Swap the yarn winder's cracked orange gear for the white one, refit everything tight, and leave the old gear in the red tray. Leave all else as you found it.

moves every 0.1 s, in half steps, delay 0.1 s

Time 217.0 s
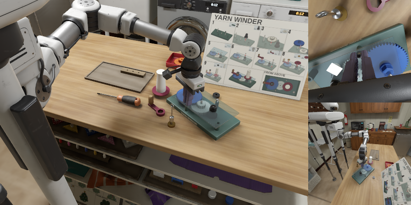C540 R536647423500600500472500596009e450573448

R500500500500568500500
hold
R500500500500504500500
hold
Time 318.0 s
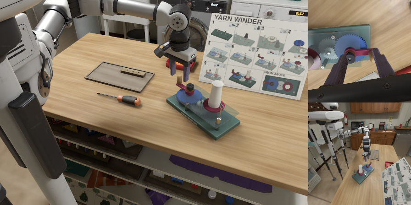C540 R524628439506599510416500554051e432559449

R417500499510398497500
R417500499512398499500
R415500500513398501500
R415504498511398503500
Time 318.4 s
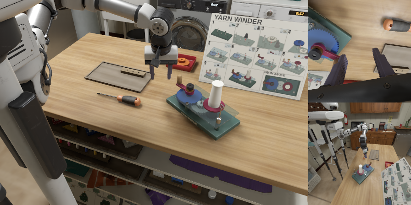C540 R506628439496598520402500482051e422551446

R418514497510398506500e471512501
R435536497510400508500e489538511
R453554496508404508500e507538513
R474552495506422509500e521530511
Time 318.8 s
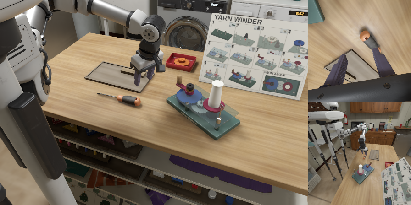C540 R491637438476596515445500416051e420556447

R486542495506442507500e523524508
R496524499503468503500e516514504
Re504504501
hold
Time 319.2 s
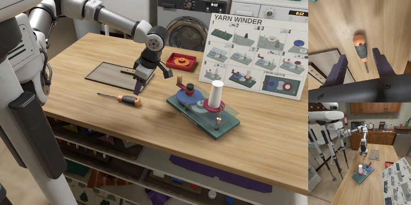C540 R490641438471595512463500407051e423559448

hold
R483520507505500511492
R464542514510500522500
R453554519512502528500
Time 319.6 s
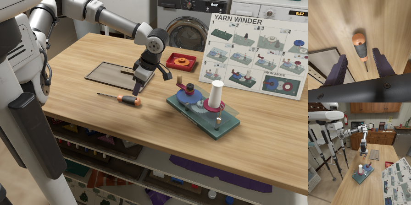C540 R487645439463592515463500407051e426560449

R456554520512502528500
R470548512507502519500
R491538504
R500528500501500502500
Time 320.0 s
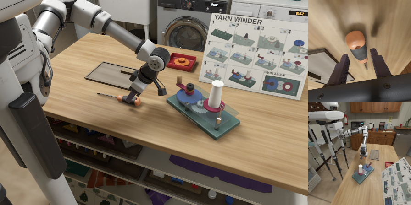C540 R480656442452585520462500408043e431564450

R500522500
R500512500
hold
hold
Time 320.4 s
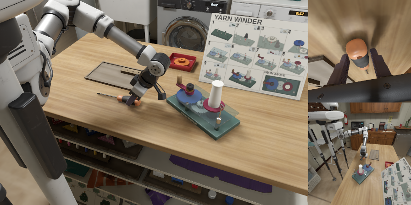C540 R480658442451585520462500407043e432566450

R500500500500500500460
R500500500500500500460
R500500500500500500460
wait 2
R500500500500500500467
hold
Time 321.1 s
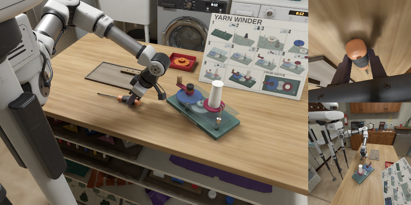C540 R480658442451585520462500407033e432566450

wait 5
R500476500
R502450499499500498500
R506428498498500492500
R514418496494498485500
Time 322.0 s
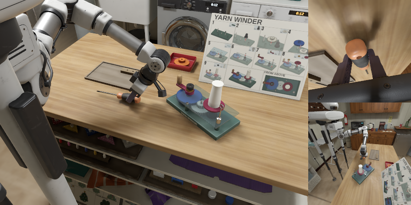C540 R481652441453586520462500408033e429560449

R531410494491498480500
R551406491489498476500
R567410486489496474500
R574416484488496472500
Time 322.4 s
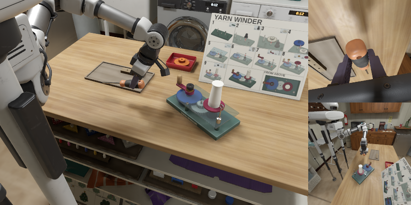C540 R489632440467593513463500407033e423552446

R582422482488498470500
R589426483489498466500
R594430481488496464500
R596434481486496462500
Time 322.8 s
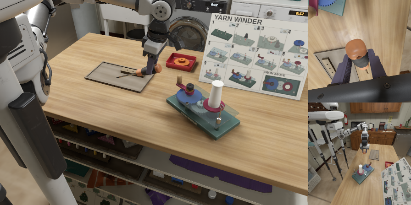C540 R507615436490599504465500406033e424550446

R600438478485498458500
R600442478486498456500
R596448479486496456500e517534510
R592454480486496456500
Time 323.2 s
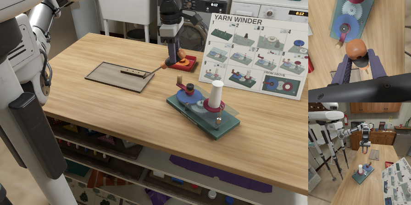C540 R530601431524597493468500405033e428555448

R588462481486496456500
R586468481486496456500
R584476480486496456500
R582488480486496456500
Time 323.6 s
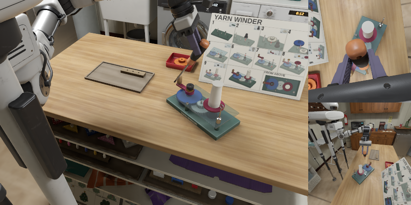C540 R549593427553583484471500404033e431564450

R578504481488496456500
R570518482489496457500
R546534486491498465500
R523542492493498475500
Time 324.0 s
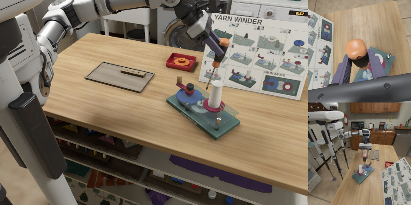C540 R563596424575563480474501404033e432578451

R505530497496498486500
R499512498
hold
hold
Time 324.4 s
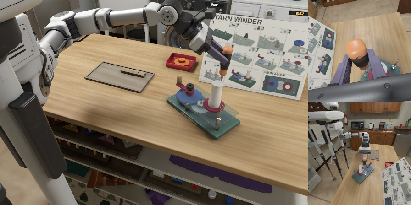C540 R564600423579558480475501403033e430583451

hold
R502508506500510500500
R503514512499518498500
R505516517499522498500
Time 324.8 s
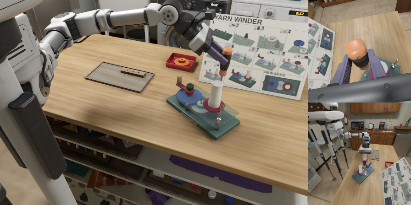C540 R564602425577558473466501406033e431586451

R504514515500520500500
R504514509500512500500
R503516503
R502518501
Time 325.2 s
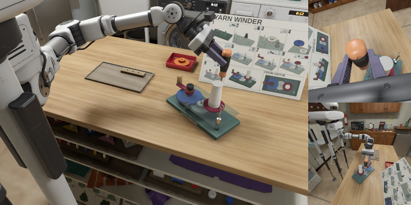C540 R565606427575558467459501409033e433591450

R502516499
hold
hold
R502506499501514502500
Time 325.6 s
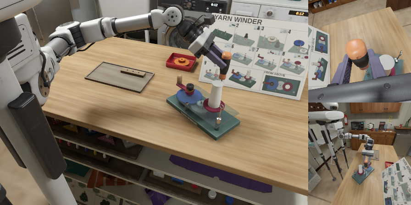C540 R565607427575558468460501409033e433592450

R502506499501530502500
R500504500500536500500
R500504500500536500500
R500504500500536500500
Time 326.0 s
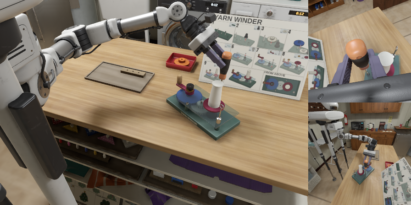C540 R565607427564558449437500422033e440595449

R501504498502538499500
R499504498502538499500
R500504500502538499500
R500504500501538498500
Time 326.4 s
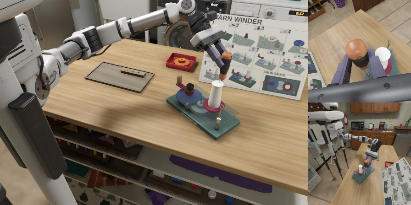C540 R565607426550558436421500438033e450595447

R500504500501538498500
R500504500502538499500
R499502498502536499500
R499502498501524498500
